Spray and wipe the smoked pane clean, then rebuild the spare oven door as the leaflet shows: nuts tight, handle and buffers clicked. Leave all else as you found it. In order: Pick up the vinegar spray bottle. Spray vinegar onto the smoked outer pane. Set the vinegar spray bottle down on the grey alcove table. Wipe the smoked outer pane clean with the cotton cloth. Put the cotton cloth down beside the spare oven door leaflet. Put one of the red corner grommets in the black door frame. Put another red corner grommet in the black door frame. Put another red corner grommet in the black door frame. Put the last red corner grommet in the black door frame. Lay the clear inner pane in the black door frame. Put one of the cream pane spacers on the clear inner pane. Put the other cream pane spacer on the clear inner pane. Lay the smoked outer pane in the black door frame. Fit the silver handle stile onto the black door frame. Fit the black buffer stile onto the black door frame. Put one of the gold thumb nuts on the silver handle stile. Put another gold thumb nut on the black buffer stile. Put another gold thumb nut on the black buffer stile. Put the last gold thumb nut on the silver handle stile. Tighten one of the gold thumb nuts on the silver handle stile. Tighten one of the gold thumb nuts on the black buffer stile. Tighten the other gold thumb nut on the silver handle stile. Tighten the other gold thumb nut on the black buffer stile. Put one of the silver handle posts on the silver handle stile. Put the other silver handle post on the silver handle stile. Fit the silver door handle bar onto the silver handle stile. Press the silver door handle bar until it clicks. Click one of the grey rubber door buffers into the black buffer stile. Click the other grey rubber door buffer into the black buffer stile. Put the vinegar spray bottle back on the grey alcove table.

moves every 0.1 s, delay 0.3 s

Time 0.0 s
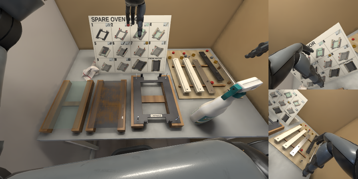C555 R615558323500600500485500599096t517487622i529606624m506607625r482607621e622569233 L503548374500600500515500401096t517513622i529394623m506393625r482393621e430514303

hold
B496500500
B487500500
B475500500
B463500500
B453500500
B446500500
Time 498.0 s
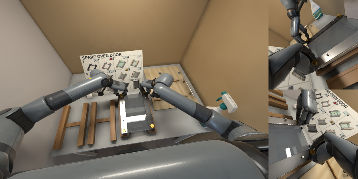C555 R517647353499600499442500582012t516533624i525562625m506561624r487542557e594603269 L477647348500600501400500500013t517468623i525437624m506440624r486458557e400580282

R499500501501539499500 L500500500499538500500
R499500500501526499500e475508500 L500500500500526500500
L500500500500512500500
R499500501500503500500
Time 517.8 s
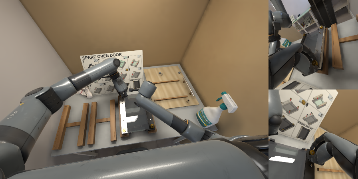C555 R517647353500600500520500598020t516529624i525566625m506564624r486543557e578612267 L477647348501600500431500573020t517472623i525434625m506436625r487458557e419577296

R501500500500474500500t500499500r500499505 L500500500500474500500r500501505
R501500499500460500500r500499505e541477507 L500500499500460500500t500501500r500501505
R501500499500450500500t500499500r500499505 L500500499500450500500r500501506
R501500500499447501500t500499500 L499500499501448499500r500501505
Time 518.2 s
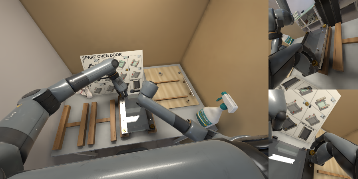C555 R517647353500600500499500600021t516528623i525566625m506566624r487541560e584610267 L477647348500600500418500557022t517472623i525434625m506434625r487459559e414578292

R501500500499448501500 L500500499501449499500
R502500500500450501500 L501500499500450499500e482521462
R502500501500451501500 L501500499501450499500
R503500502499451500500e498469537 L502500499501451499500
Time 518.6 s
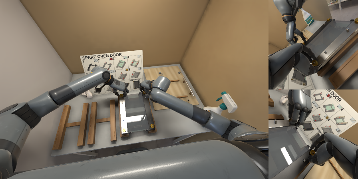C555 R517648353500600500430500571022t517527623i525567625m506566624r487540565e602593277 L477647348500600500401500484023t517473623i525433625m506434625r487460566e399582278

R502500502499451500500 L502499500501451500500e519539466
R500499501499449501500 L501500500501449500500
R499499501499446501500m500501501 L501501500501447501500r500500501
R499499500499445500500 L501500500501446501500
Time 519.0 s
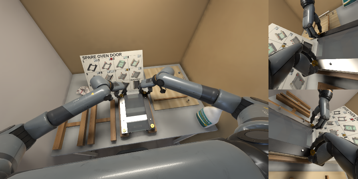C555 R518648353501600500400501505022t517527623i525567625m506565624r487540565e602580292 L477647348501600500439500421023t517473623i525433625m506434625r487460566e401596263

R500499500499446500500 L501500501501446501500
R500500501499453499500 L501500500500453501500e546516502
R500500501499465499500r500500501 L501500500500465501500
R500499500499479499500 L500500499500479502500
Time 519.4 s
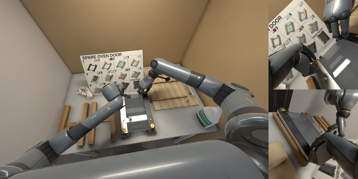C555 R518648353499600500428500431023t517527623i525567625m506566625r487540565e587579306 L477647348502600501515501401023t517473623i525433625m506434625r487460567e421611255

hold
L501500499
Rr500500501 L501500500500500500500
hold
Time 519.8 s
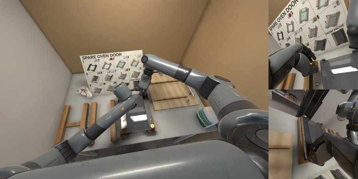C555 R518648353500600499456499410023t517527623i525566625m506566625r487540566e579577311 L477647348501600501548501412023t517473623i525433625m506434625r487460567e431613257

Rt500501500i500498500m500498500 Li500502500m500501500
Rt500504500i499494500m500494500 Lt500496500i499505500m500505500
Li499505500
Rt500504500i499494500m500494500 Li499506500m500505500
Rt500501500i500498499m500499499 Lt500501500i500501500m500505500
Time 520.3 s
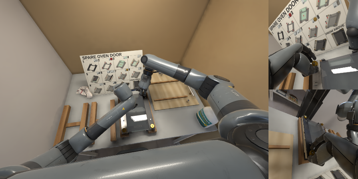C555 R518648353500600499456499410021t517528623i525565625m506565625r487540567e578577311 L477647348501600501548500412022t517473623i525434625m506434625r487460567e431613257

Rt501508498i500495498m500496498r500500499 Lt500499500i500503499m500501499
Rt502516495i499492497m500493496r500500497 Lt501491498i500506498m500503498r500500498
Rt502519494i499489497m500491496 Lt502485496i499509497m500505497r500500497
Rr500500497
R500500500500508500500i499488496m500491496r500500497 L500500499500508500500m500506498r500500497
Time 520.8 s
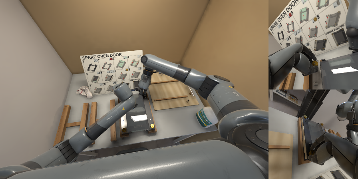C555 R518648353500600499456499410014t517531623i525562625m506561625r487540566e578577311 L477647348501600501548501412017t517471624i525438625m506439625r487460567e431613257

R500500500500519500500t502518494r500500497 L499500500500519500500t501487496r500500497
R500500500501533500500i499489496r500500497 L499500500500533500500i499509497r500500497
R500500500501546500500r500500497e538503475 L499500500500546500500t501485495i499510497r500500497e453484499
R500500500500553500500 L499500500500553500500t501483495i499511497m500507497r500500497
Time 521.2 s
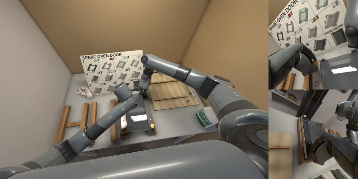C555 R517648353500600499448499415013t517532623i525561625m506561624r487540562e581578310 L477647348500600501540501408014t517469623i525438625m506440624r487460563e427613256

R500500500500554501500r500501498 L499500500500554500500t501482494
R501501500501553501500 L499500500500553499500i499512496r500499498
R501501500501551500500e524510465 L499500500499551499500
R500501500500549500500r500501499e513521463 L499501500499550500500r500499499
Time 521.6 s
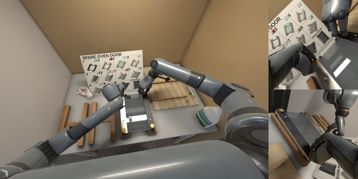C555 R517648353501600499405501468013t516532623i525561625m506560624r487540559e598579298 L477647348500600501471501404013t517469623i525438625m506440624r487460559e407603258

R500500500501549501500 L499501500499549500500
R500500499501550500500 L498501501499549500500r500499499
R499501499501552500500 L498501501499552500500
R499501500501554500500 L499500501499554500500
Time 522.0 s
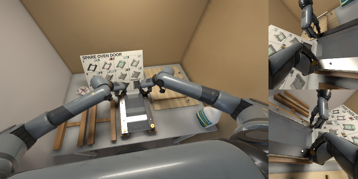C555 R517648353500600499410501543013t516532623i525561625m506560624r487542558e604587282 L477647348500600501413501451013t516468623i525438625m506440624r487459558e397586273

R500500500501555499500 L499500501499554500500
R500500500500551499500 L499500501499550500500
R500500500500540499500 L500500501499540500500
R500500499501527498500 L500500500500527500500
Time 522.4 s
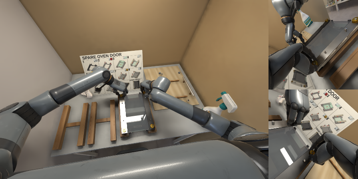C555 R517648353498600499467500594013t516532623i525561625m506561624r487542557e591605269 L477647348500600501404500527013t517468623i525438625m506440624r487458557e408579288

R500500499501513498500 L500500500500513501500
R500500499500503499500 L499500500500504501500t502485495r500499499
Lt501488497i499510497m500505498
Lt502486496i499511496m500506497
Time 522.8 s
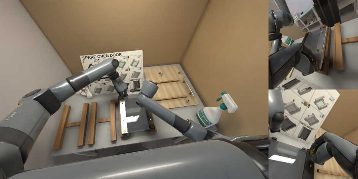C555 R517647353499600501519499598013t516532623i525561625m506561624r487542557e578612267 L477647348502600500430501572013t516468623i525438625m506440624r487458557e419577295

Rt502511497i499493498m500495498 Lt501491498i499507498m500504499
Rt500502500i500499500m500499500 Lt500498500i500501500m500501500
Rt500499500i500501500m500501500 Lt500501500i500499500m500499500
Rt500499500i500501500m500501500 Lt500501500i500499500m500499500
Rt500498500i500502500m500502500 Lt500502499i500498499m500498499
Rt500498500i500502500m500502500 Lt500502500i500498500m500497500
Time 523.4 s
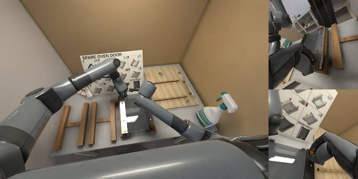C555 R517647353500600501520499598016t516530624i525563625m506562625r487542557e578612267 L477647348501600500431500573016t516470623i525436625m506439625r486457556e419577296

Rt500497500i500503500m500503500 L500500500t500503500i500498500
R499500500t500499500 Lt500501500i500498500m500498500
Rr500499502 Li500499500
Rm500501500r500499505 Lt500499500
R500500500500496500500t500499500m500501500r500499505 L500500500500496500500m500499500r500502504
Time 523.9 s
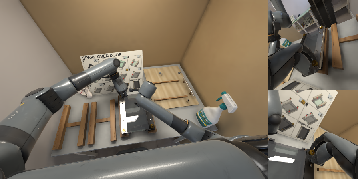C555 R517647353500600501520500598022t516527624i525566625m506565625r487542557e578612267 L477647348501600500431500573022t516472623i525434625m506435625r486457556e419577296

R500500500500485500500r500499506 L500500500500485500500t500501500m500499500r500501505
R501500500500472500500 L500500499500472500500m500499500r500501505
R501500500499459500500 L500500498500459500500r500501506
R501500500499450500500r500500501e547467516 L500500499500450500500r500501505e459507468
